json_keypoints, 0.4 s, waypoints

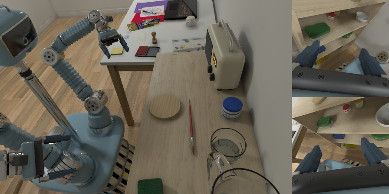R 241 -267 928, 65 53 -54, 39 -84 -36, 94. L 249 284 934, 58 -66 -48, -70 -71 12, 94. Camera 600 -496 1439, -22 67 -71, 98 17 -14
{"right": {"points": [163.1, -331.4, 992.8, 218.6, -219.2, 948.5, 263.4, -315.5, 907.1]}, "left": {"points": [180.0, 362.4, 991.9, 209.6, 243.4, 940.8, 289.2, 323.8, 926.8]}}

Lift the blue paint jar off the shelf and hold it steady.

{"right": {"points": [162.6, -331.5, 1028.9, 218.1, -219.2, 984.7, 262.9, -315.5, 943.3]}, "left": {"points": [180.0, 361.9, 1028.5, 209.5, 243.0, 977.3, 289.1, 323.4, 963.3]}}
